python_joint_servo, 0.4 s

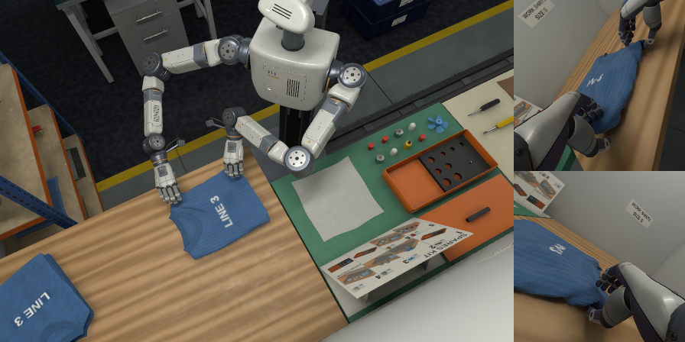R joints 38 67 -56 96 121 -20 -51, 586 -281 839, 32 36 -88, 70 53 48, 42, tips 15 18 124, 21 75 125, 4 75 125, -13 76 121, -28 78 109. L joints 75 -10 -101 103 37 -115 116, 402 -118 840, 13 15 -98, -97 -17 -16, 42, tips 15 -18 124, 21 -75 126, 4 -75 125, -12 -75 122, -28 -77 109. Torso joints 642. Base. Camera 952 256 2201, -38 -19 -91, -36 93 -4
right.servo_j([0.670, 1.174, -0.972, 1.676, 2.105, -0.347, -0.884])
right.gripper.move(0.042)
right.move_thumb(0.015, 0.018, 0.124)
right.move_index(0.021, 0.075, 0.125)
right.move_middle(0.004, 0.075, 0.125)
right.move_ring(-0.013, 0.076, 0.121)
right.move_little(-0.028, 0.078, 0.109)
left.servo_j([1.301, -0.170, -1.771, 1.799, 0.642, -2.014, 2.023])
left.gripper.move(0.042)
left.move_thumb(0.015, -0.018, 0.124)
left.move_index(0.021, -0.075, 0.126)
left.move_middle(0.004, -0.075, 0.125)
left.move_ring(-0.012, -0.075, 0.122)
left.move_little(-0.028, -0.077, 0.109)
torso.move(0.642)
base.move(0.000, 0.000, 0.000)

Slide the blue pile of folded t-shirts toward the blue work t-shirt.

right.servo_j([0.974, 1.263, -1.229, 1.808, 1.583, -0.377, -0.257])
right.move_middle(0.004, 0.076, 0.125)
left.servo_j([1.322, -0.085, -1.666, 1.931, 0.642, -1.962, 1.960])
left.move_ring(-0.012, -0.076, 0.122)
left.move_little(-0.028, -0.078, 0.109)
torso.move(0.641)
base.move(0.000, 0.000, -0.001)
